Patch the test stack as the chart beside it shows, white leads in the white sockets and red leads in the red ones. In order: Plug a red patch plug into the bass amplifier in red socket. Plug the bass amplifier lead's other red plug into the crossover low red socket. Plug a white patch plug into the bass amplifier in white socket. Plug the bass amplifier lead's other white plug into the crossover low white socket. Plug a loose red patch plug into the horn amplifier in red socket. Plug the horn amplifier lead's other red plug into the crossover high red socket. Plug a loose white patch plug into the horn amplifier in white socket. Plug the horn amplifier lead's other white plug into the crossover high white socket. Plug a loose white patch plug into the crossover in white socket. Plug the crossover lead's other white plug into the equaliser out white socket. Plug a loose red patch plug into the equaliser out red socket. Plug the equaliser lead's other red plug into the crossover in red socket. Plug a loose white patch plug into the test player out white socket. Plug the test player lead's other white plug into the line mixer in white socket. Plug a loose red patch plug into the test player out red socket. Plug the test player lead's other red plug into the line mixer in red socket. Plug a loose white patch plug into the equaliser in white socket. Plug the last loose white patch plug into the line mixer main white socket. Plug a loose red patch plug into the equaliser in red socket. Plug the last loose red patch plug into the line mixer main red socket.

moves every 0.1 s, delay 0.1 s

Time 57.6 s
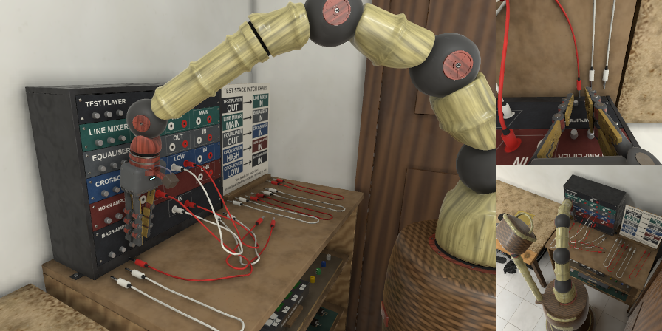C515 R437591434484598510451501413024e541472419

hold
hold
hold
R503507500499501500500
R505516500499502500500
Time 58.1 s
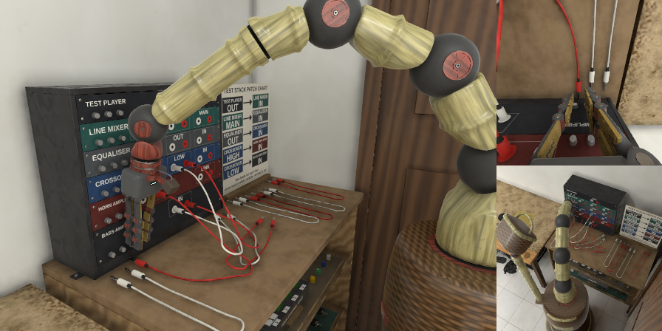C515 R437593434483598510451500413024e541473419

R506525500500503500500
R504524500500502500500
R504523500
R502518500
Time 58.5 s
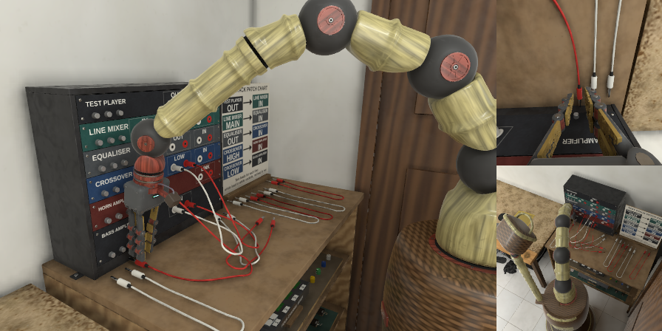C515 R439602434484598510448500415024e539477419

R502513501
R501506500
R501502501
hold
